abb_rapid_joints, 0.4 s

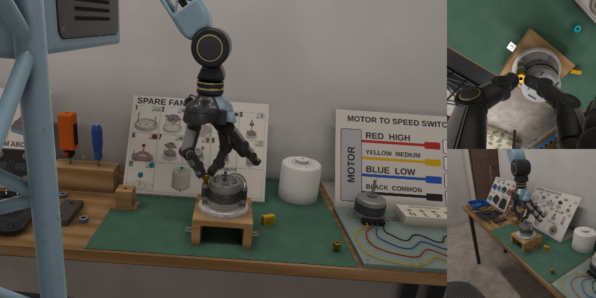R joints -15 68 -41 117 -92 -37 143, 562 -186 952, -1 -1 -100, 59 -81 0, 7, tips 0 -16 176, 30 125 157, 0 14 178, -30 123 159. Torso joints 795. Base. Camera -286 -278 1285, 95 6 -32, 9 -99 6
MoveAbsJ [-14.8,67.5,-40.5,117.2,-92.5,-36.5,143.2], vmax, fine, tool0;
g_MoveTo 6.5;
Set_thumb [0.0,-16.0,176.1];
Set_index [30.3,124.6,157.2];
Set_middle [0.0,13.8,178.2];
Set_ring [-30.3,122.8,158.8];
Set_torso [795.4];
Set_base [0.0,0.0,0.0];

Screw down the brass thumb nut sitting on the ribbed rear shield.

MoveAbsJ [-14.8,67.7,-40.5,116.9,-92.5,-36.6,147.1], vmax, fine, tool0;
g_MoveTo 0.0;
Set_thumb [0.0,-11.3,175.0];
Set_index [30.3,124.9,157.0];
Set_middle [0.0,8.3,176.3];
Set_ring [-30.3,125.2,157.0];
